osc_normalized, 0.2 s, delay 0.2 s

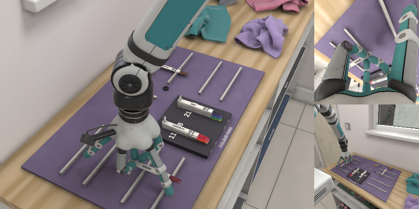R 559 210 53, 1 2 -100, -8 -100 -2, 11, tips 0 -12 132, 104 -34 137, 7 11 132, -9 12 132, -101 -33 139. Base. Camera 301 686 713, 30 -68 -67, -92 -40 1

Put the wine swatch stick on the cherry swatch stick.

[-0.021, -0.267, 0.015, 0.040, 0.001, -0.001, 1.00, 0.000, 0.000, 0.000, -0.007, 0.001, 0.013, 0.000, 0.000, 0.000, -0.004, -0.003, -0.007, 0.000, 0.000, 0.000, 0.000, 0.000, 0.000]
